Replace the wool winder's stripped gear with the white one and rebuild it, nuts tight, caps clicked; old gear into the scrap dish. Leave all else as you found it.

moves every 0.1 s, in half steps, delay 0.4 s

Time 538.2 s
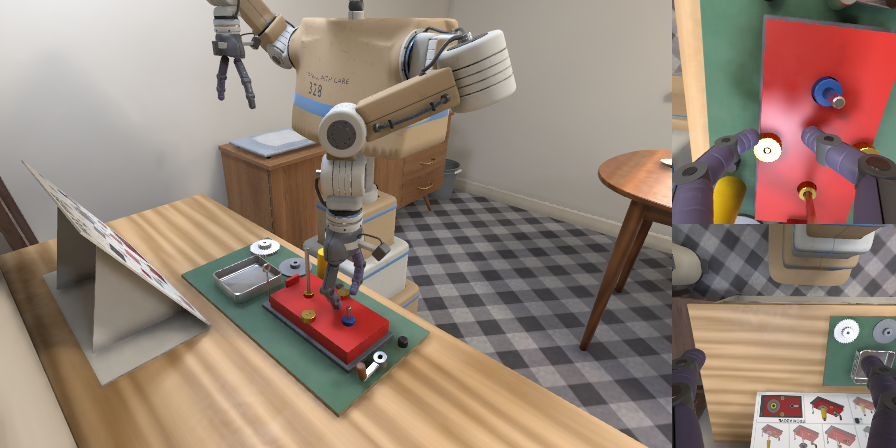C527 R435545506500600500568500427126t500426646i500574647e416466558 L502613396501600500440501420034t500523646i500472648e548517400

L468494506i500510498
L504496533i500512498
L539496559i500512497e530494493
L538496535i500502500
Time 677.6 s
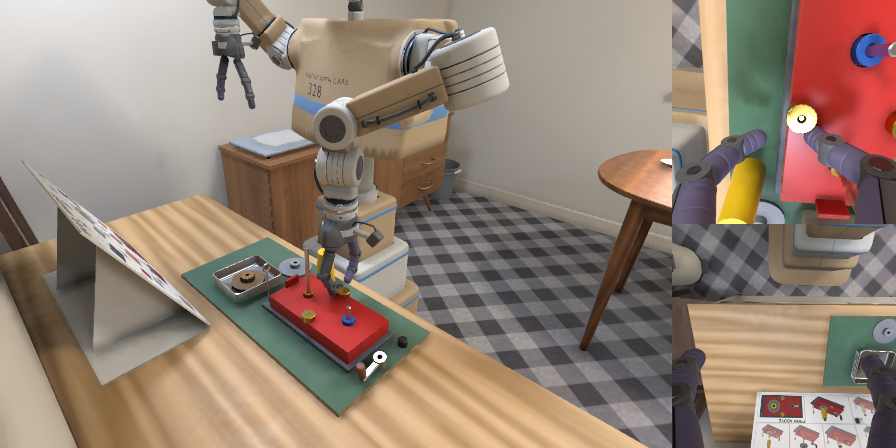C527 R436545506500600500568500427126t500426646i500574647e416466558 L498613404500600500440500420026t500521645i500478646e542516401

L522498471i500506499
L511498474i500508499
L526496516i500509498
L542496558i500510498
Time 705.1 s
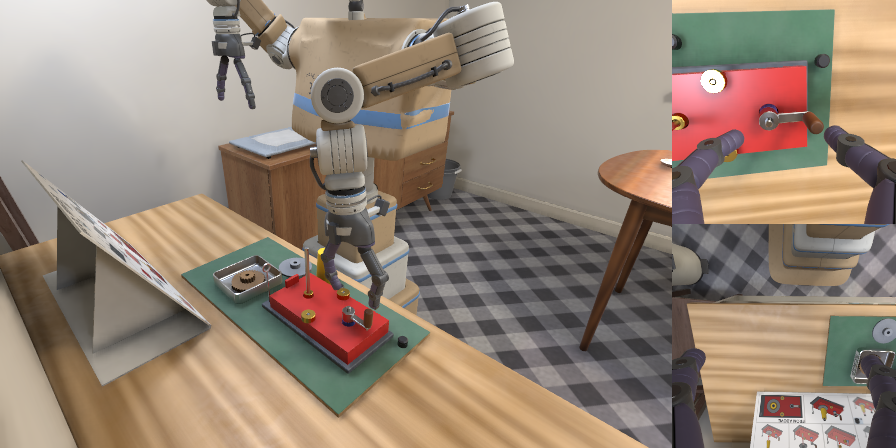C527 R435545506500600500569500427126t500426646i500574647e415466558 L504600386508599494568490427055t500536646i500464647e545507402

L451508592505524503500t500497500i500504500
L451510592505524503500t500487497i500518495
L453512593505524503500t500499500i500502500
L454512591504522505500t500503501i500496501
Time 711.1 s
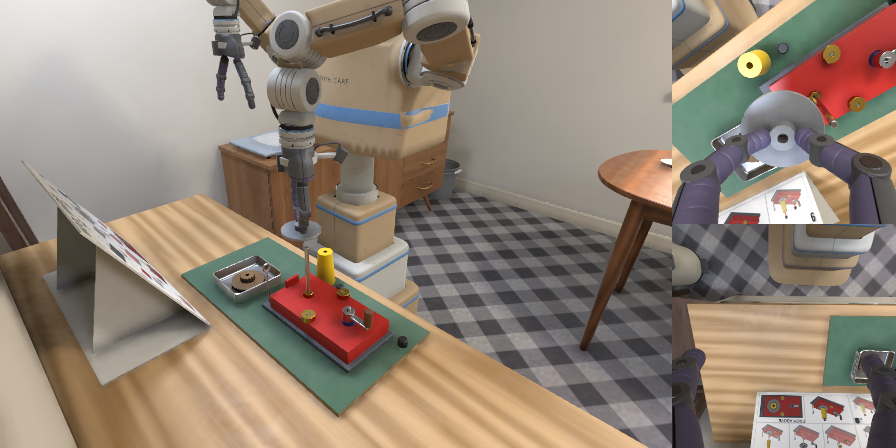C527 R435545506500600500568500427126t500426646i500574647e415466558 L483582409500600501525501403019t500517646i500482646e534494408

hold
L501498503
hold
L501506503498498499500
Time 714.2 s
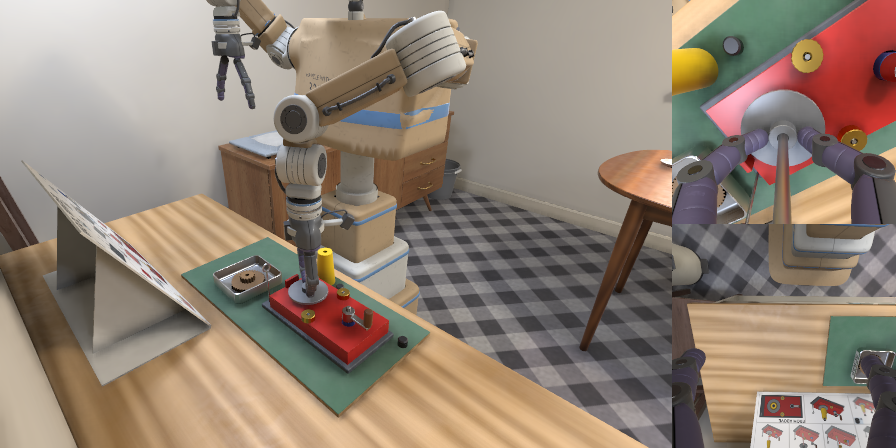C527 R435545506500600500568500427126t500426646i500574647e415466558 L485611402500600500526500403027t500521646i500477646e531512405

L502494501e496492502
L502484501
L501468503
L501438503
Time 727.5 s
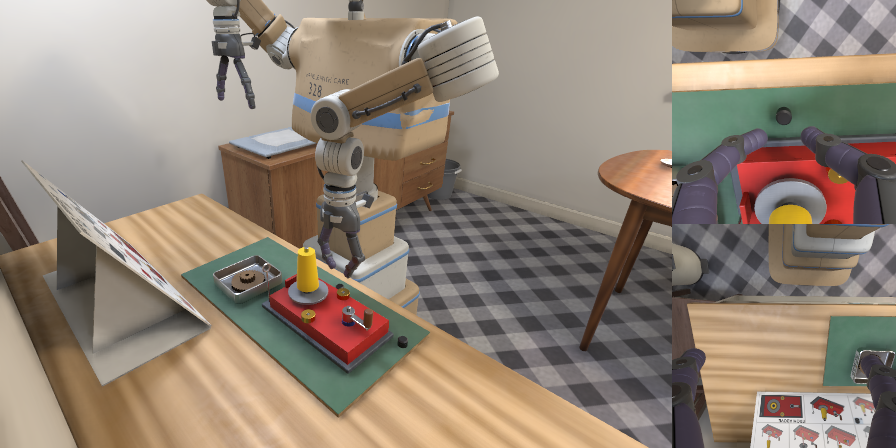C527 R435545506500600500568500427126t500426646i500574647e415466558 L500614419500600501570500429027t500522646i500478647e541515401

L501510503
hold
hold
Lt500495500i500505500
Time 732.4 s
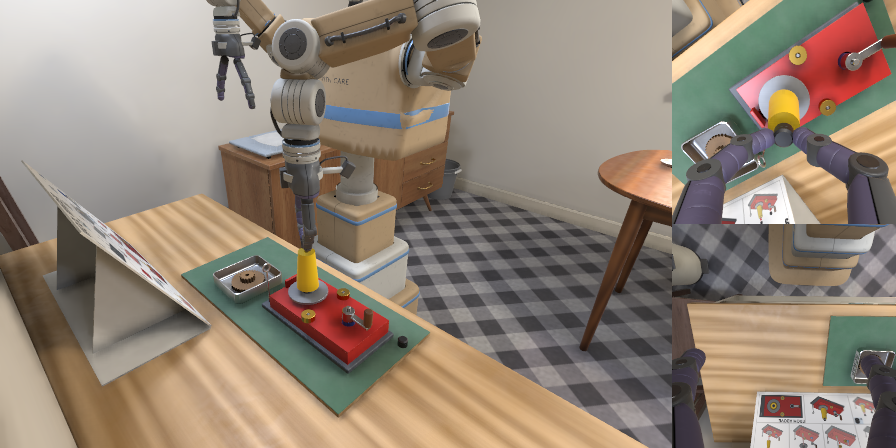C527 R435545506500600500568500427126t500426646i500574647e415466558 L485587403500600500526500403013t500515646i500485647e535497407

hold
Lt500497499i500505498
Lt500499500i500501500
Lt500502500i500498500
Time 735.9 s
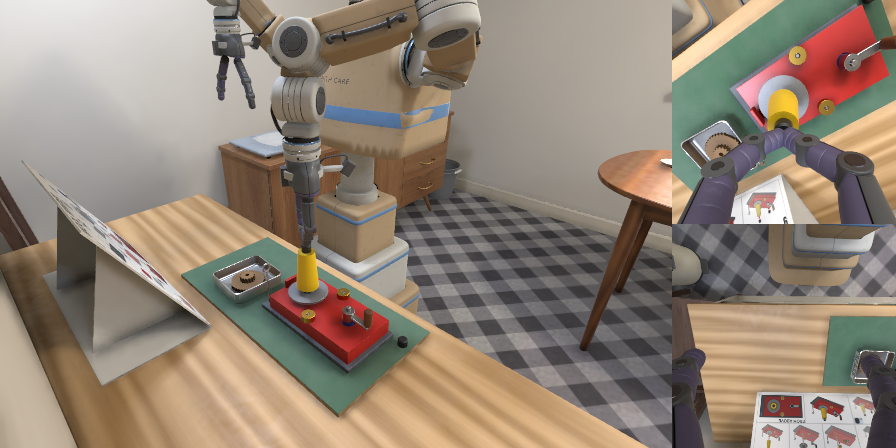C527 R435545506500600500569500427126t500426646i500574647e415466558 L485586403500600499527500404000t500505645i500495646e535497407

hold
L501512503t500496498i500505498
L501506503t500503500i500496501
L502500501t500512501i500486502
L501494503t500514501i500483502
Li500481502
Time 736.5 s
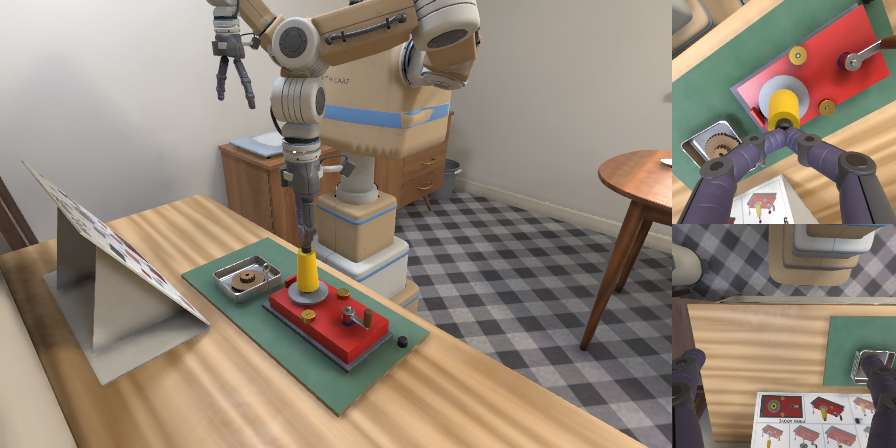C527 R435545506500600500568500427126t500426646i500574647e415466558 L485586403500600500526500404000t500507646i500496645e535497407

Li500486502
L502498504i500496501
L502502501
L502506501i500502500
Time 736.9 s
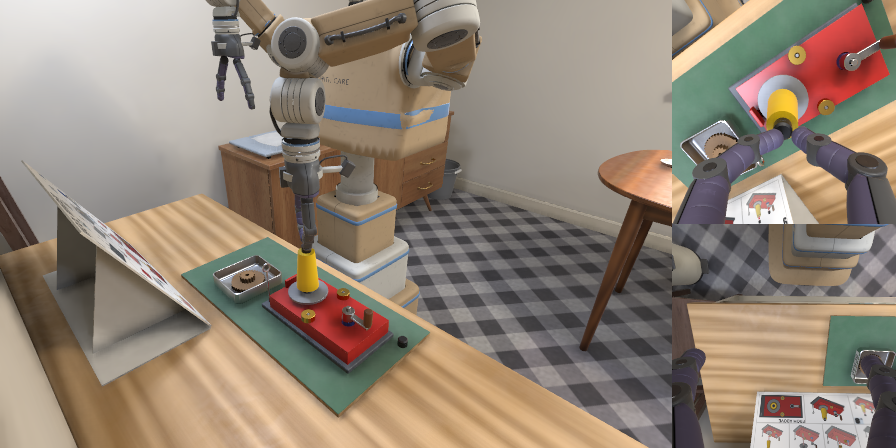C527 R435545506500600500568500427126t500426646i500574647e415466558 L484586402500600500526500404018t500519646i500485646e535497407

L501510503
R501498503 L501512503
L501508503
L501504503
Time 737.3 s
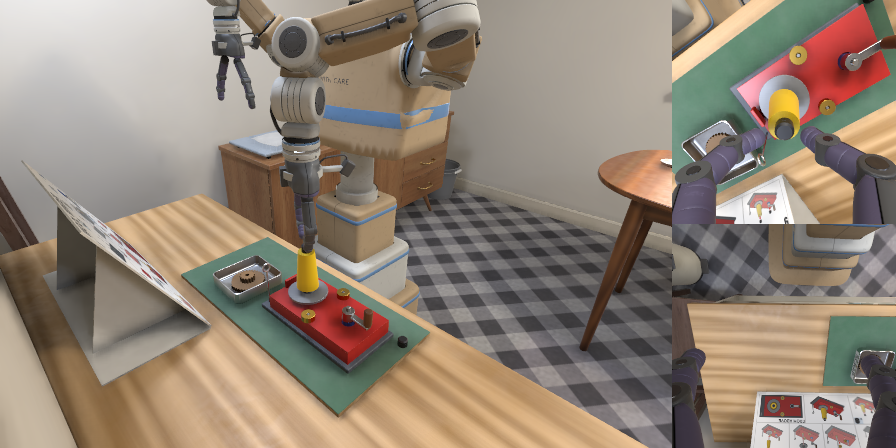C527 R435545506500600500568500427126t500426646i500574647e415466558 L485586402500600500526500404028t500522646i500477647e535497407

hold
hold
hold
Lt500494500i500506500
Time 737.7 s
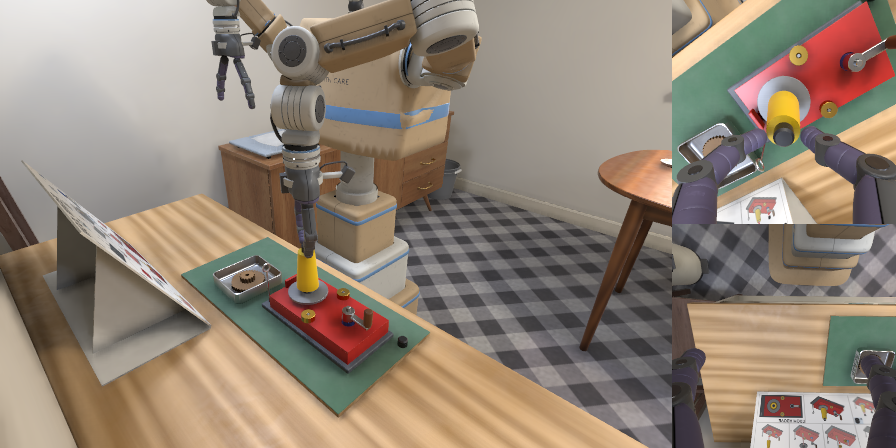C527 R435545506500600500568500427126t500426646i500574647e415466558 L485589403500600500526500404028t500522646i500478647e535499407

hold
Lt500494500i500506500
Lt500494500i500506500
Lt500499500i500506500
Lt500495498i500507497
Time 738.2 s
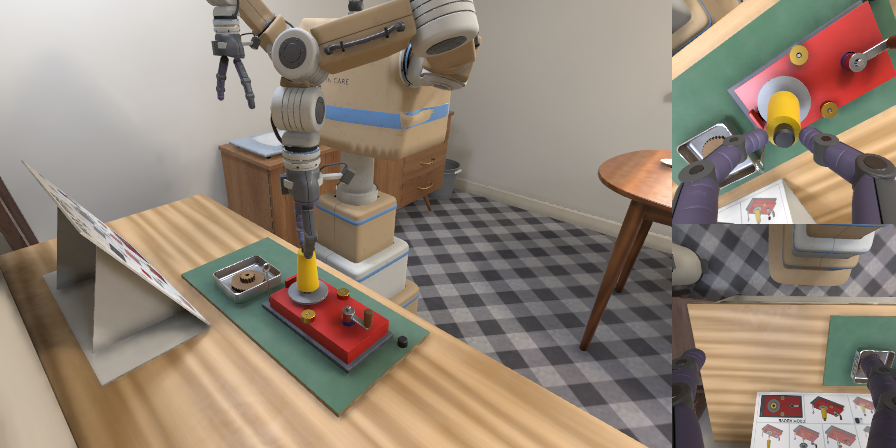C527 R435545506500600500568500427126t500426646i500574647e415466558 L485589403500600500526500404020t500518646i500482647e535499406

Lt500487494i500519491
Lt500479490i500529484
Lt500478489i500532482
L503492502t500478489i500533481
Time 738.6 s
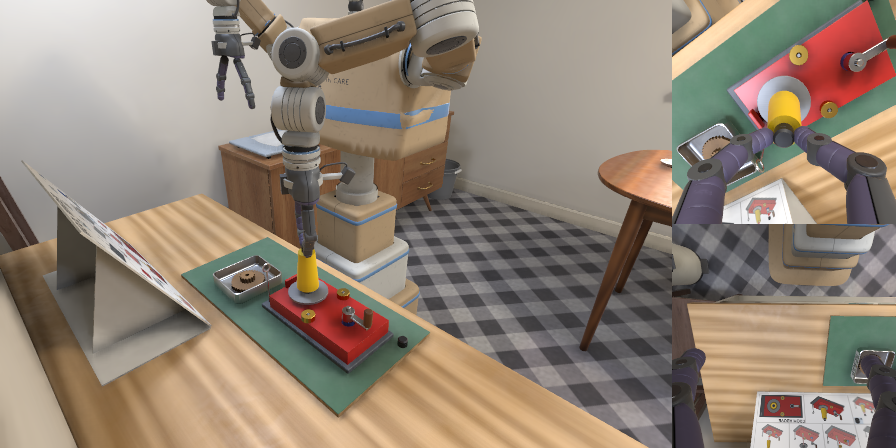C527 R435545506500600500568500427126t500426646i500574647e415466558 L484589403500600500526500404015t500516647i500484648e535499406

Li500533482
hold
hold
Lt500489495i500518492
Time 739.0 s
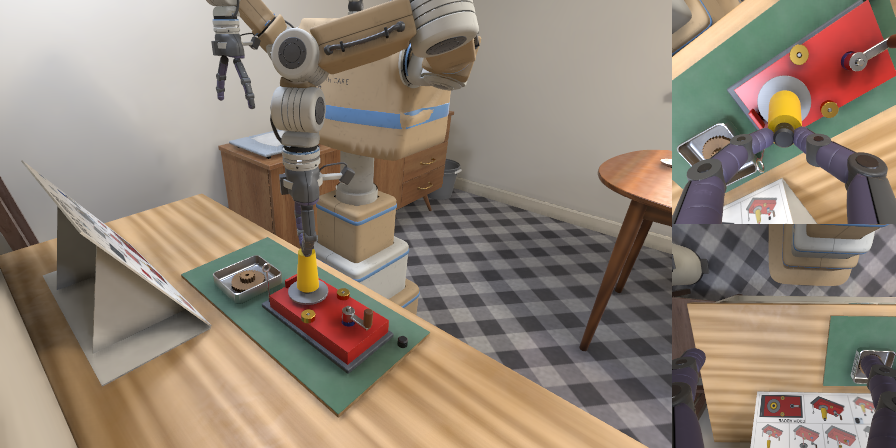C527 R435545506500600500568500427126t500426646i500574647e415466558 L484589403500600500526500404013t500514646i500485647e535499406

Lt500501500i500501500
Lt500502500i500498500
Lt500504500i500496500
Lt500507500i500492499
Li500494499
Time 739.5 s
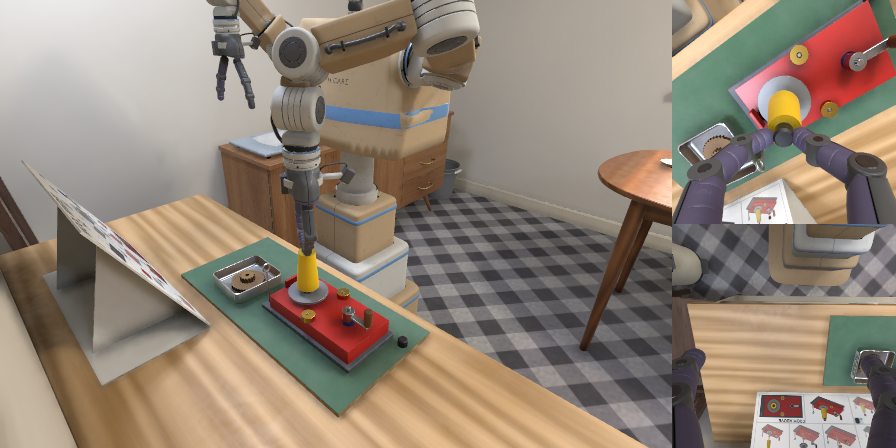C527 R435545506500600500568500427126t500426646i500574647e415466558 L485589402500600500526500404014t500514646i500484647e535499406

Li500497499
Lt500501500
L501490503
L501478503
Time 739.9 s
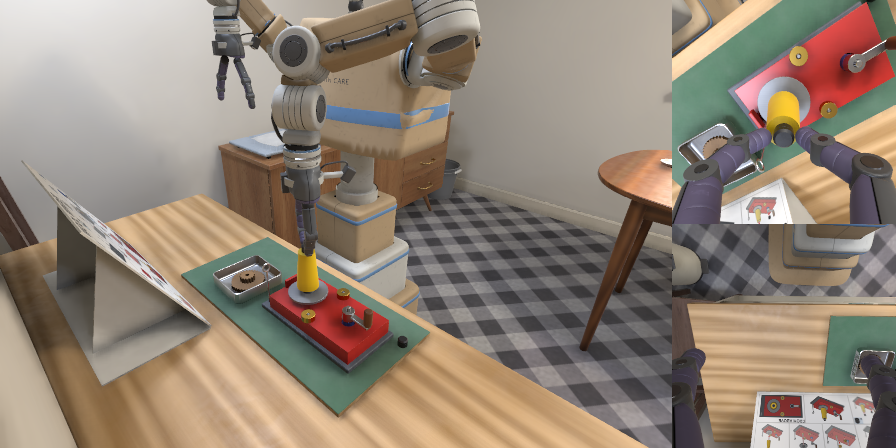C527 R435545506500600500568500427126t500426646i500574647e415466558 L485588403500600500526500404025t500521646i500479647e535498406

L511476497500506500500
L533484488500518500500
L557500476501528498500
L573518465500538500500e555504487
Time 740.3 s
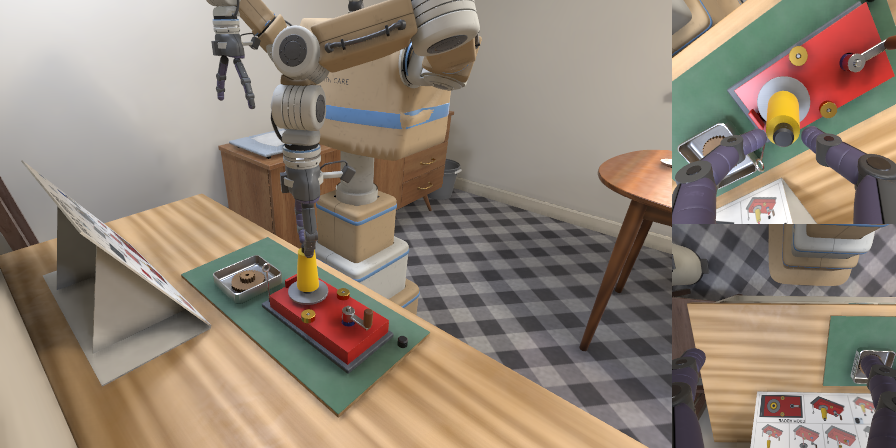C527 R435545506500600500568500427126t500426646i500574647e415466558 L485587403500600500526500404029t500523646i500478646e535497407

L583534459500542500500
L582540461500542500500
L581544463498544499500e563538485
L581548463498544499500e562548486
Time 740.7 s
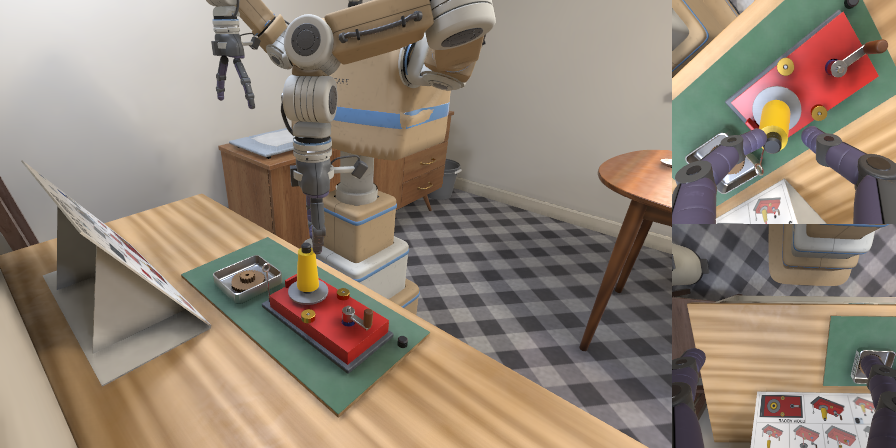C527 R435545506500600500569500427126t500426646i500574647e415466558 L493586398500600500511500401029t500523646i500478646e545497404

L578550463498540499500e559548491
L575554466498538499500e550552495
L562552472498532499500e539544498
L542546481497524501500e526536499
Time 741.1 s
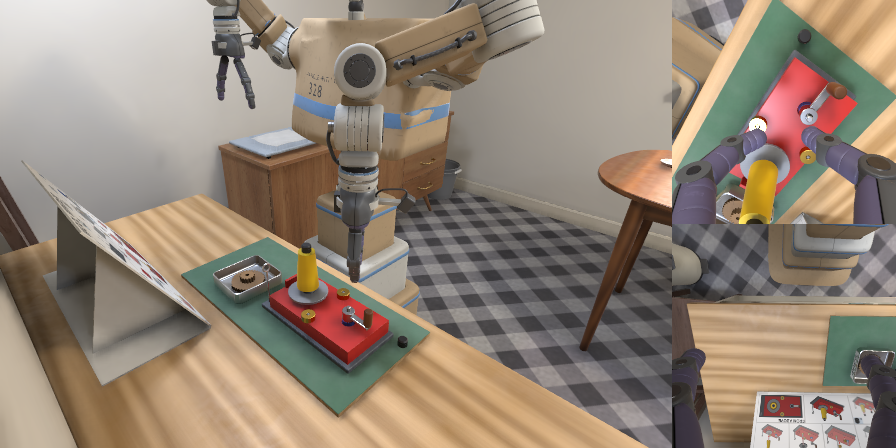C527 R435545506500600500568500427126t500426646i500574647e415466558 L511596389500600500478500403029t500523646i500478646e560504401

L524532491499514502500e512528500
L510510499
hold
L501496503498500499500
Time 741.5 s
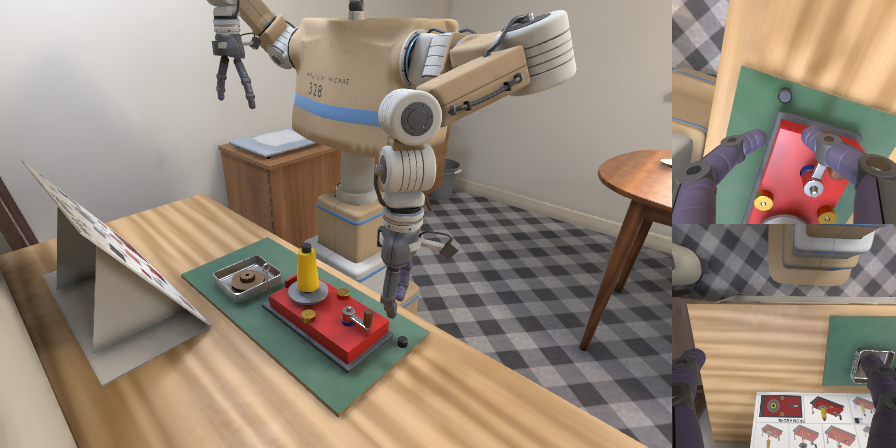C527 R435545506500600500568500427126t500426646i500574647e415466558 L526608381501600500453500411029t500523646i500478646e570514401

hold
L498504503
L496520502
L496534502
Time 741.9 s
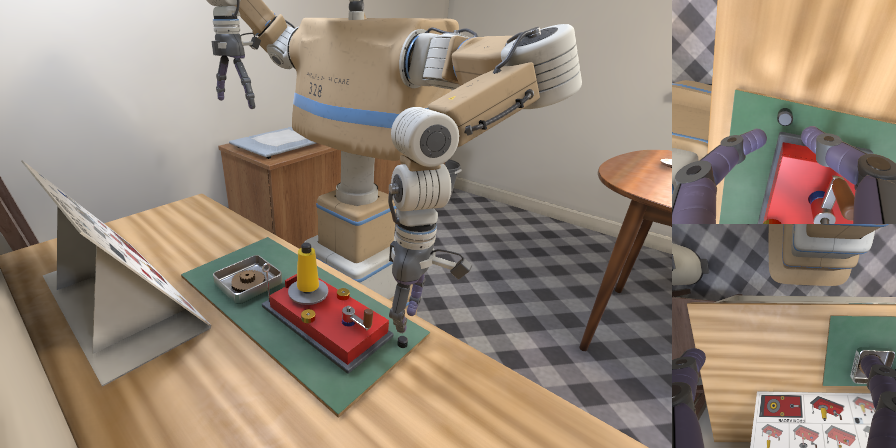C527 R435545506500600500568500427126t500426646i500574647e415466558 L528611380500600500450500413029t500523646i500478646e571515401

L498542503
L500538504
L501528503
L501516503
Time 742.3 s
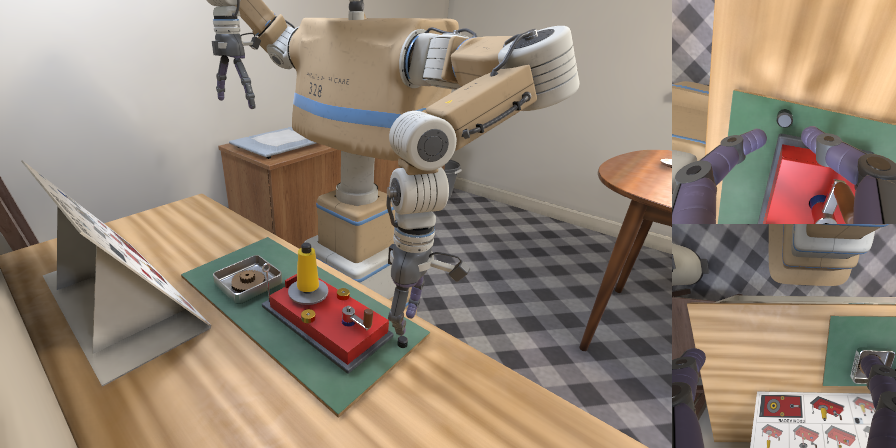C527 R435545506500600500568500427126t500426646i500574647e415466558 L527615380501600500450500413029t500523646i500478646e569517400

hold
hold
hold
hold
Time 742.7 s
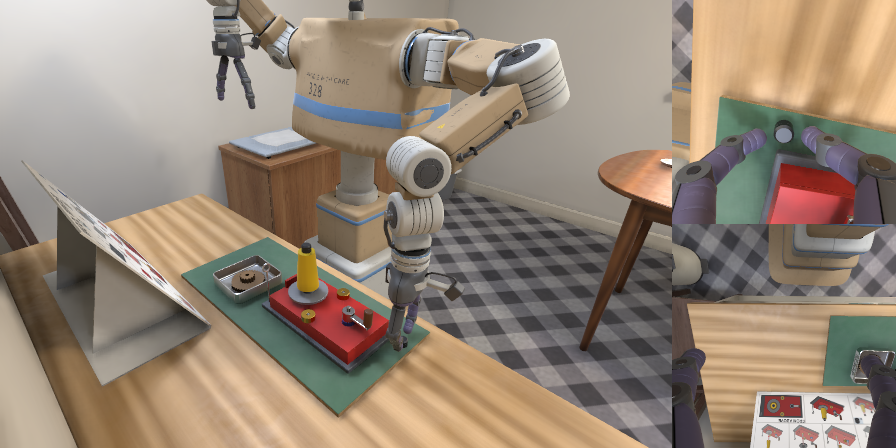C527 R435545506500600500568500427126t500426646i500574647e415466558 L527623380501600500450500413029t500523646i500478646e567521400

hold
hold
L499494502
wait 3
Lt500495500i500505500
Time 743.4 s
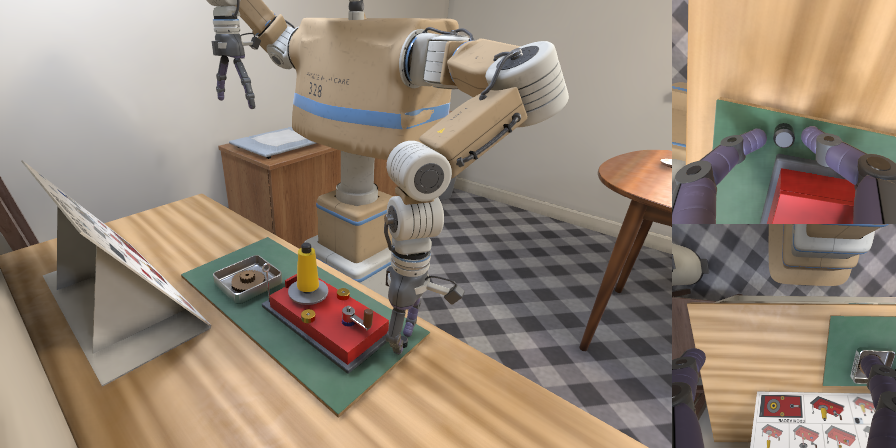C527 R435545506500600500568500427126t500426646i500574647e415466558 L527623380500600499450500413029t500523646i500478646e567521400

hold
Lt500495500
Lt500495500i500505500
Lt500495500i500505500
Lt500495500i500505500
Lt500498499i500503499
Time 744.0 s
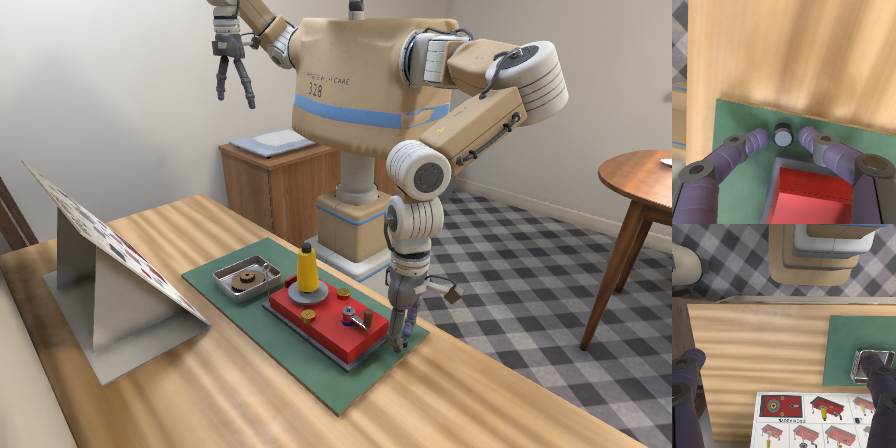C527 R435545506500600500568500427126t500426646i500574647e415466558 L527623380500600499450500413020t500519646i500481646e567521400

L501498503t500495497i500508496
Lt500493497i500510496
Lt500492497i500510496
hold
hold
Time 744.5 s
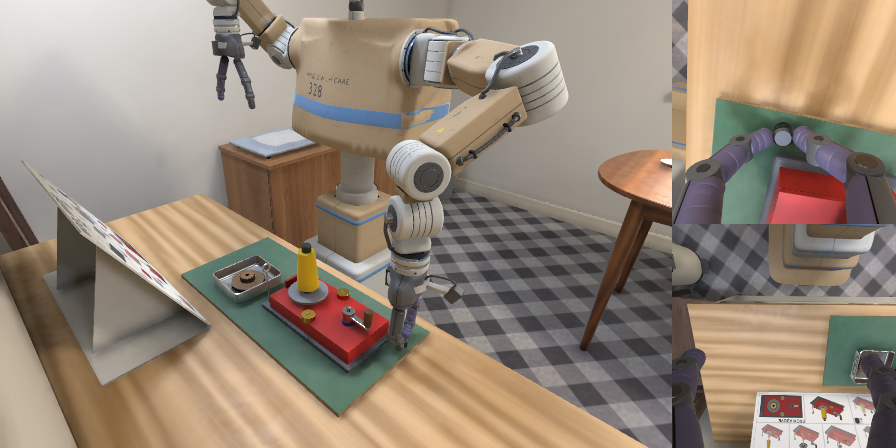C527 R435545506500600500568500427126t500426646i500574647e415466558 L527623380500600499450500413015t500515647i500484647e567521400

L501488503
L501474503
L495444504500502500500
L488414504500504500500
L471402508500508500500
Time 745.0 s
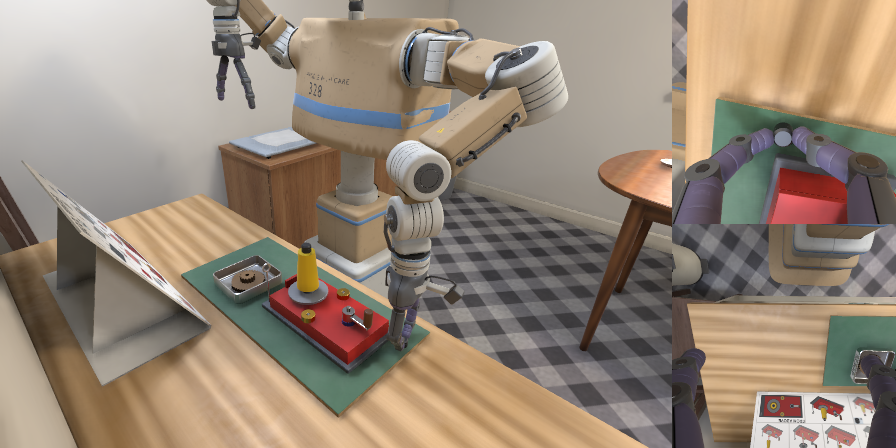C527 R435545506500600500568500427126t500426646i500574647e415466558 L527622380501600499450500413013t500515646i500485646e567521400

L452410510503516499500
L426440514503524499500
L406472516501528498500
L418502516501524498500
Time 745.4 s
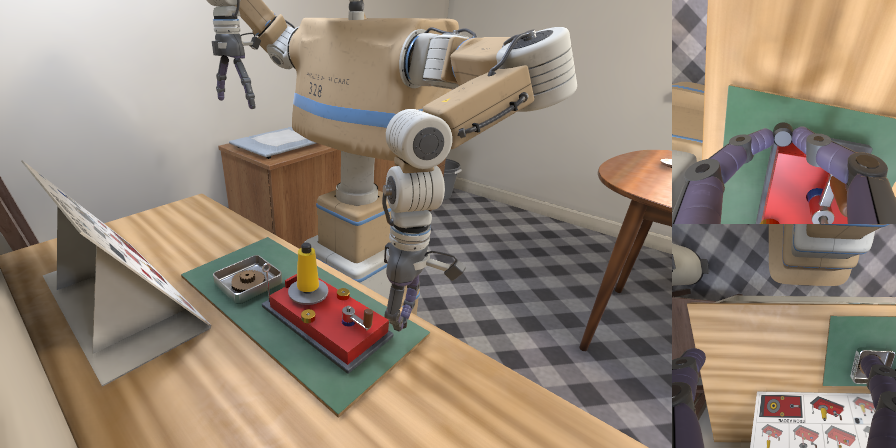C527 R435545506500600500568500427126t500426646i500574647e415466558 L524607381499600499447499415013t500514646i500485646e569514400

L442516511500518500500
L473512507499510502500
hold
hold
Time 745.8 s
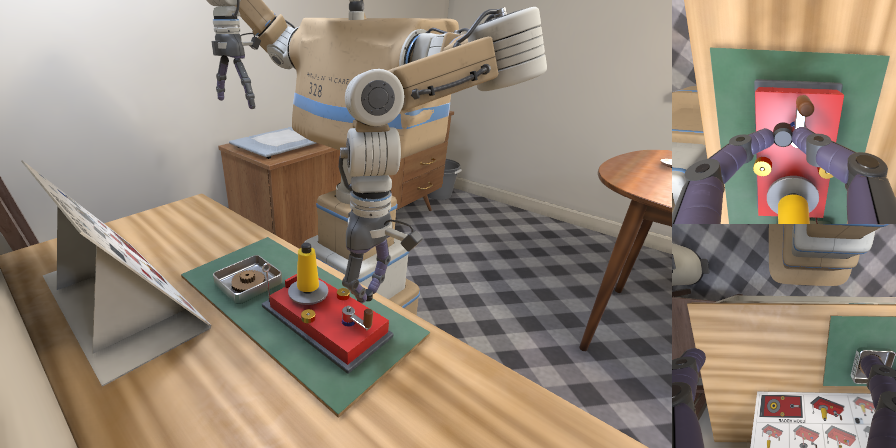C527 R435545506500600500568500427126t500426646i500574647e415466558 L507600383501600500432501426013t500514646i500485646e553510400

hold
L501504503
L501512503
L501512503
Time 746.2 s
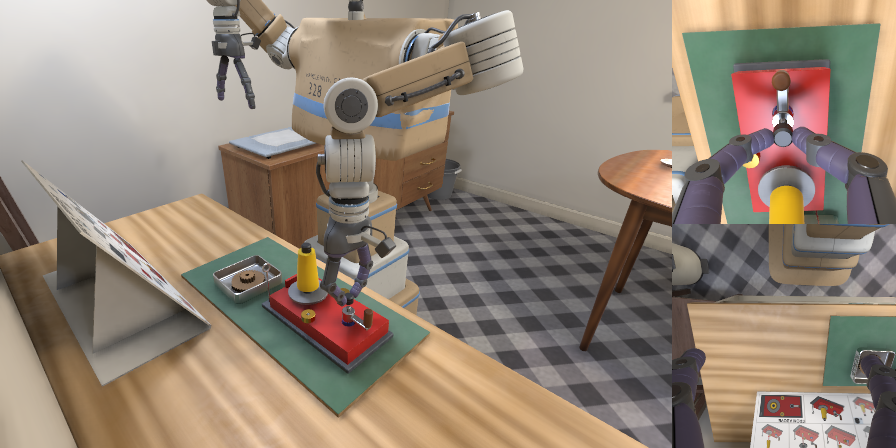C527 R435545506500600500569500427126t500426646i500574647e415466558 L503602384500600500429500429013t500514646i500485646e550511400

L501510503
L501508503
L501506503
hold
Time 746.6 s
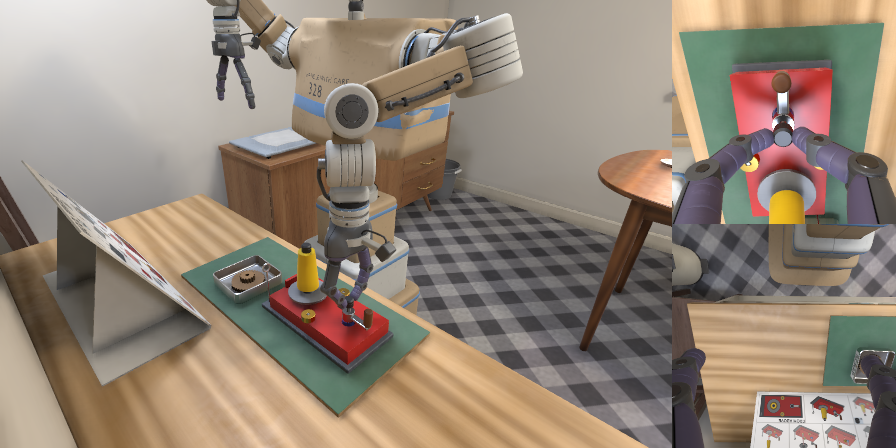C527 R435545506500600500568500427126t500426646i500574647e415466558 L503604384500600500429500429013t500514646i500485646e549512400

hold
hold
Lt500497499i500505499
Lt500499500i500501500
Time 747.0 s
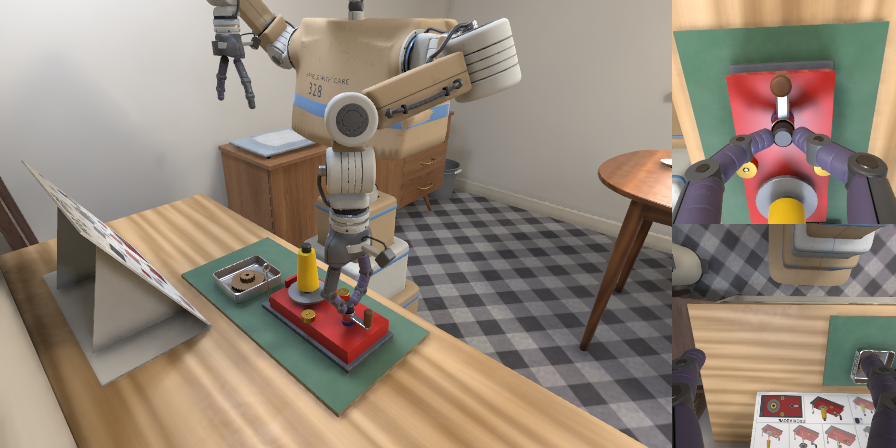C527 R435545506500600500568500427126t500426646i500574647e415466558 L503606384500600500429500429013t500514646i500485646e549513400

Lt500502500i500498500
Lt500504500i500496500
hold
Lt500503500i500498500
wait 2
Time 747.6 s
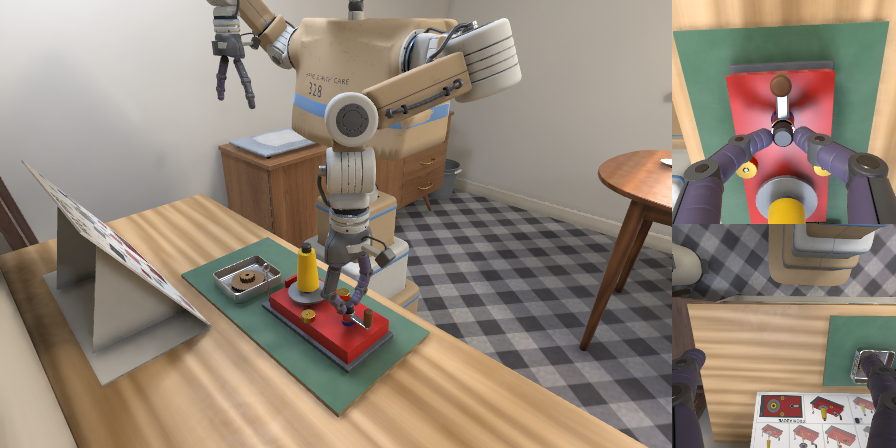C527 R435545506500600500568500427126t500426646i500574647e415466558 L503606384500600500429500429018t500517646i500482647e549513400

L501494503
L501486503
L501480503
L502478504
L502482504
hold
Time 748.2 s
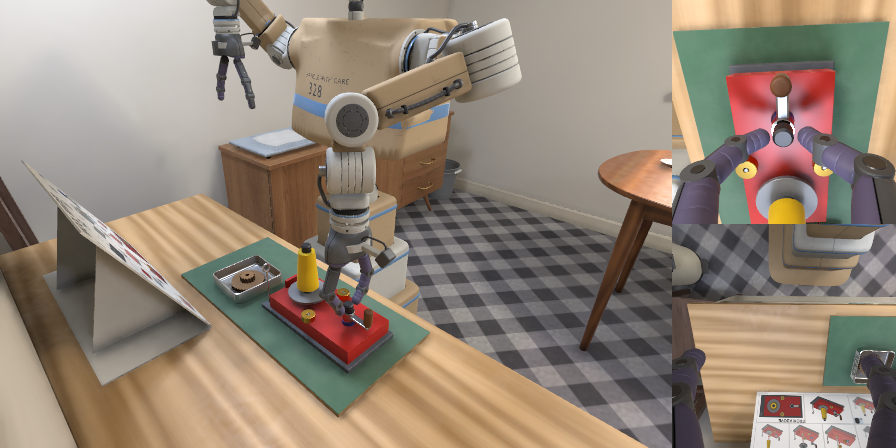C527 R435545506500600500568500427126t500426646i500574647e415466558 L503606384500600500429500429023t500520646i500480647e550513400

L501494503
hold
hold
Lt500495500i500505500
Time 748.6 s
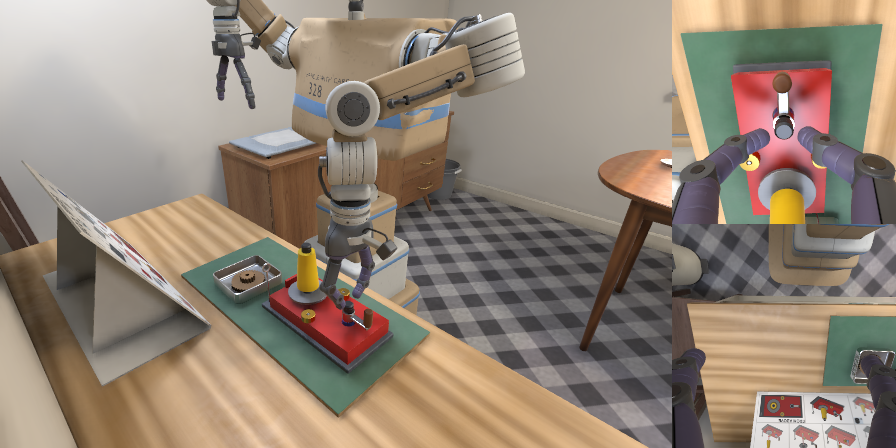C527 R435545506500600500568500427126t500426646i500574647e415466558 L503603384500600500429500429023t500520646i500480647e550511400

hold
Lt500495500i500505500
Lt500495500i500505500
Lt500495500i500505500
Lt500495500i500505500
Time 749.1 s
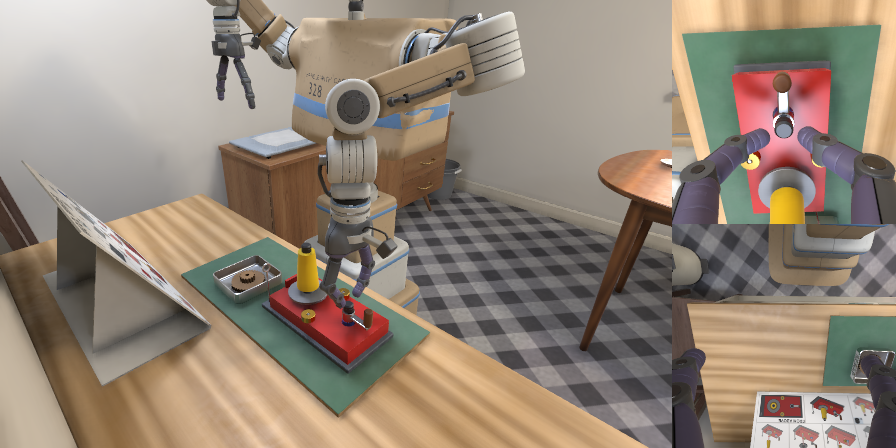C527 R435545506500600500568500427126t500426646i500574647e415466558 L503602384500600500429500429018t500517646i500482647e550511400

Lt500495500i500505500
Lt500495500i500505500
L500500504t500496500i500506500
L500504504t500495498i500508497
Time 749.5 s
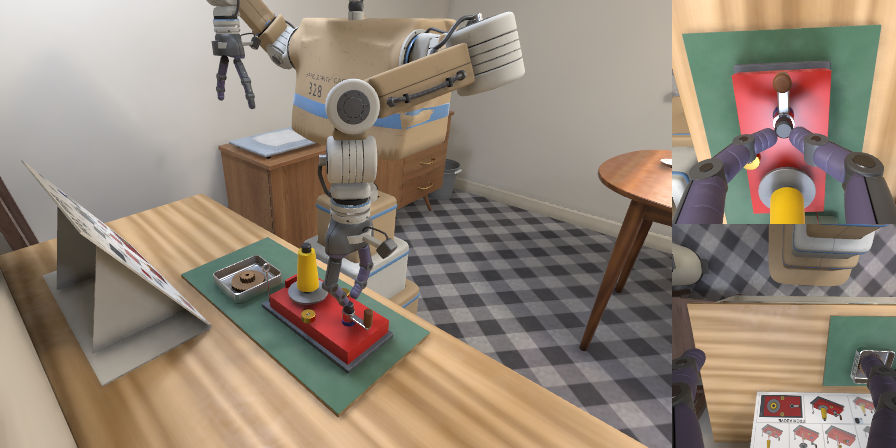C527 R435545506500600500568500427126t500426646i500574647e415466558 L503602384500600500429500429006t500511646i500488647e550511400

L501506503500502500500t500482490i500527485
L501508503t500485493i500521489
L501512503t500489495i500516492
L502514504t500494497i500509496
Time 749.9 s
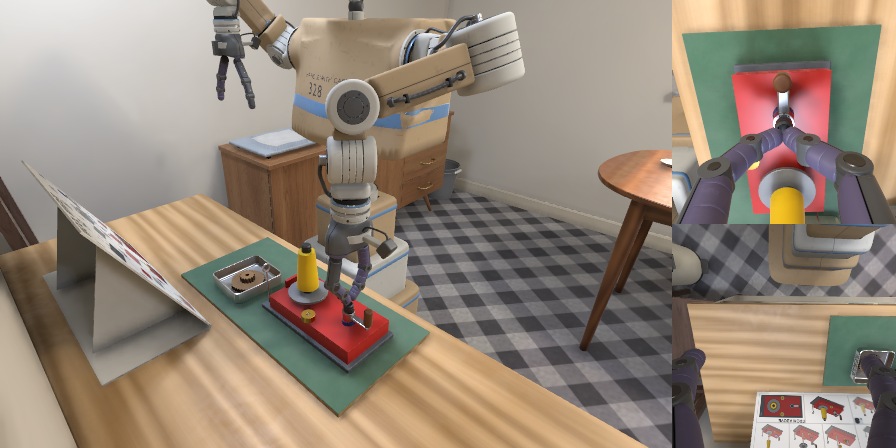C527 R435545506500600500568500427126t500426646i500574647e415466558 L503603384500600500429500429000t500506647i500493648e550512400

L502516504t500494498
hold
L502514504501500498500
Li500509497
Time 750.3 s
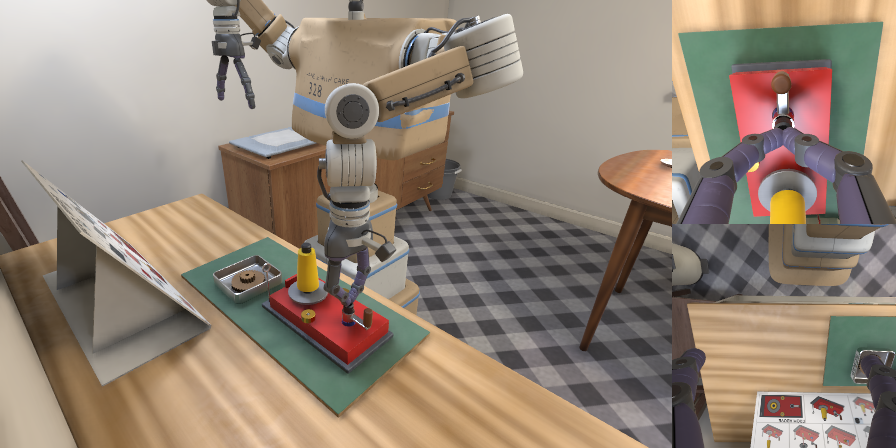C527 R435545506500600500568500427126t500426646i500574647e415466558 L503604384500600500429500430000t500505646i500494646e550512400

L502514504
L502510504t500496498i500507498
L502504504t500504500i500498500
L502500504t500513500i500488501
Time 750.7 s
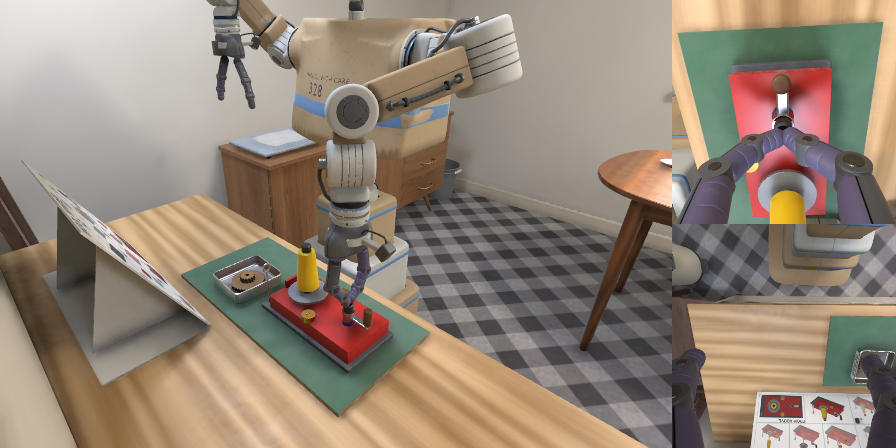C527 R435545506500600500569500427126t500426646i500574647e415466558 L503604384500600500429500430000t500506646i500494646e549512400

L502494504t500515500i500484501
L502492504i500483502
hold
L501498503i500497500
L501502503
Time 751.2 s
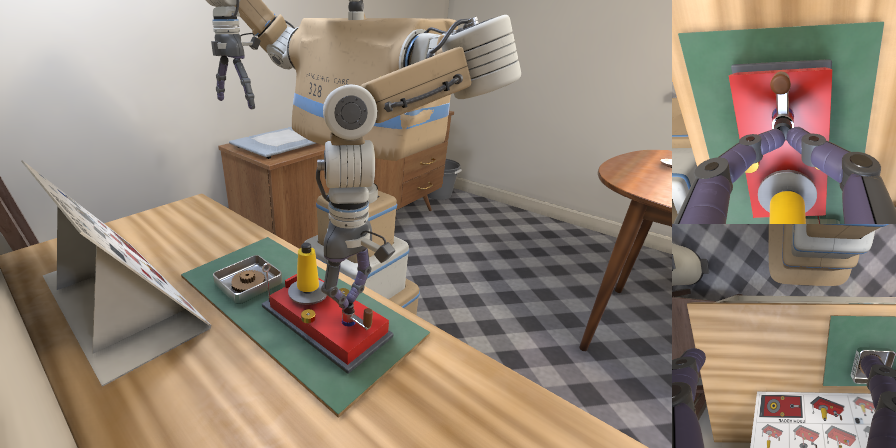C527 R435545506500600500568500427126t500426646i500574647e415466558 L503604384500600500429501430013t500517646i500487646e549512400

L501506503
L501510503i500501500
L501510503
L500508504
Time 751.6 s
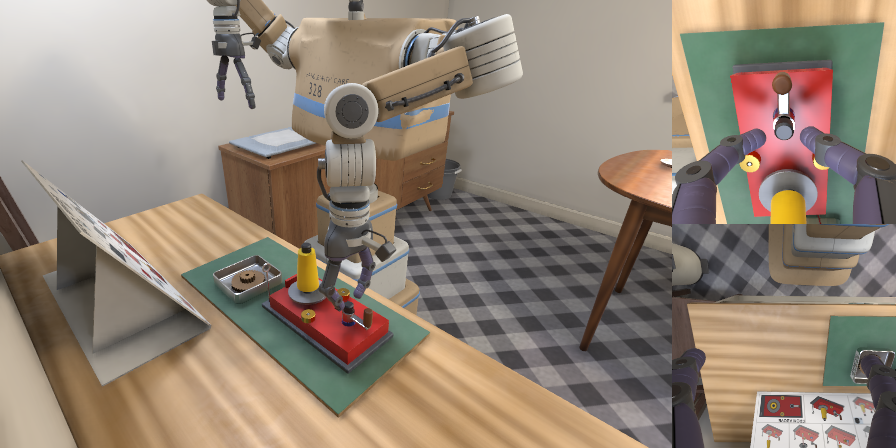C527 R435545506500600500568500427126t500426646i500574647e415466558 L503604384500600500429500430028t500522646i500477647e550512400

L500504504
L501500503
hold
hold
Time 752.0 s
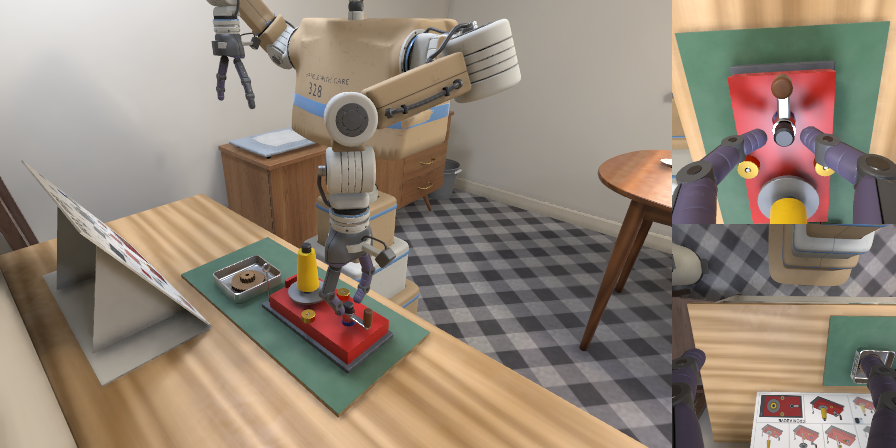C527 R435545506500600500568500427126t500426646i500574647e415466558 L503607384500600500429501430027t500522646i500478647e549514400

Lt500495500i500505500
hold
Lt500495500i500505500
Lt500495500i500505500
Lt500495500i500505500
Lt500499500i500501500
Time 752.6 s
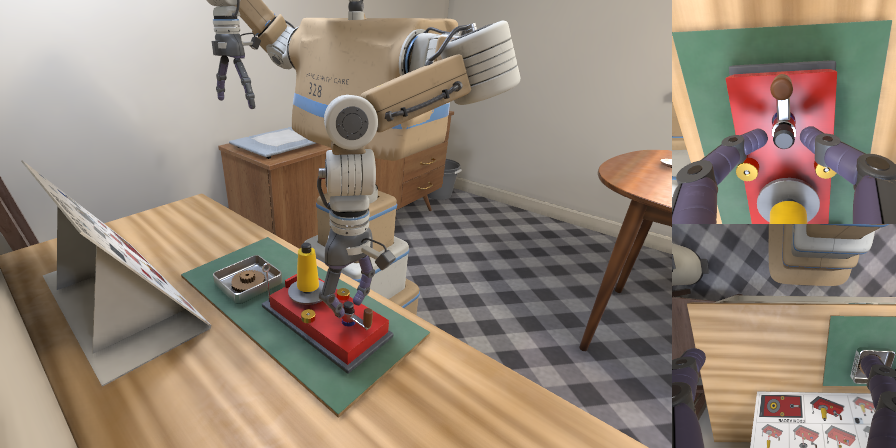C527 R435545506500600500568500427126t500426646i500574647e415466558 L503607384500600500429500430022t500519646i500480647e549514400

Lt500492496i500512495
Lt500484492i500523488
Lt500478489i500531483
L500492504t500479490i500529484
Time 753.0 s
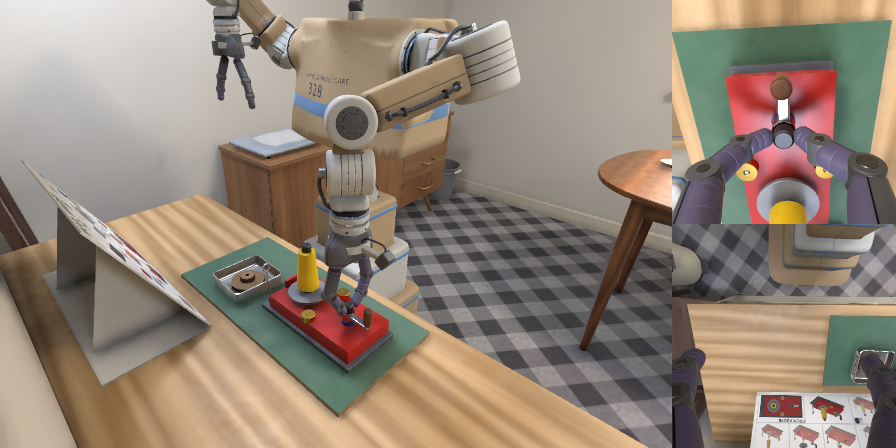C527 R435545506500600500568500427126t500426646i500574647e415466558 L503607384500600500429500430014t500515646i500485647e549514400

L500490504t500482491i500526487
L500490504t500484493i500522490
Lt500482492i500525488
Lt500480491i500528486
Lt500479489i500529484
Lt500484493i500522489
Lt500494498i500508497
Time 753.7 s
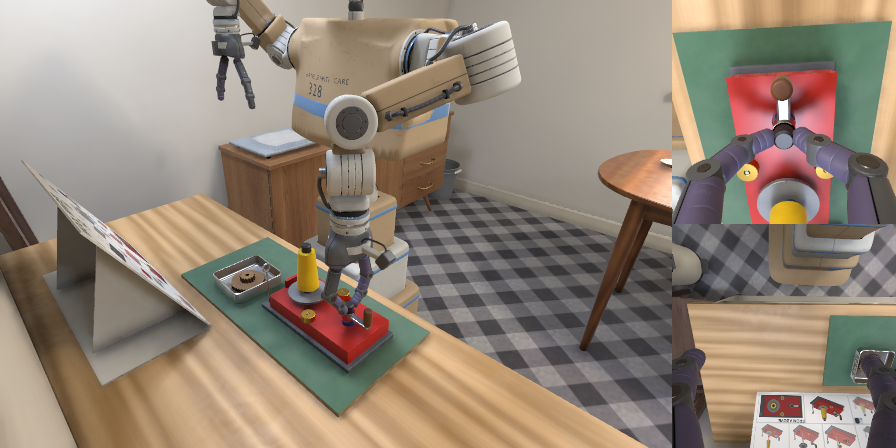C527 R435545506500600500568500427126t500426646i500574647e415466558 L503607384500600500429501430012t500515646i500486646e549514400

Lt500501500i500499500
Lt500503500i500497500
Lt500505499i500495499
Lt500517499i500483499
Lt500517500i500482500
Li500487500
Lt500504500
